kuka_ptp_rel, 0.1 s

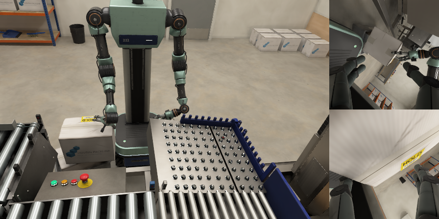R joints 5 -7 57 -22 -104 116, 243 -243 544, -63 -28 -72, -17 -86 48, 126, tips 0 -77 145, 12 74 147, -12 74 147. L joints -11 8 50 -94 74 -112, 241 103 534, 9 -92 -38, 48 -30 83, 84, tips 0 52 145, 12 -50 147, -12 -50 147. Torso joints 653. Camera 1452 -63 1613, -77 15 -62, 14 99 7

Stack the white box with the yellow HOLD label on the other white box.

R: PTP_REL {A1 0.02, A2 0.03, A3 -0.14, A4 0.03, A5 0.12, A6 0.03}
R: GRIP(118.1)
R: SET_thumb({thumb_x 0.0, thumb_y 1.0, thumb_z 0.6})
L: GRIP(84.7)
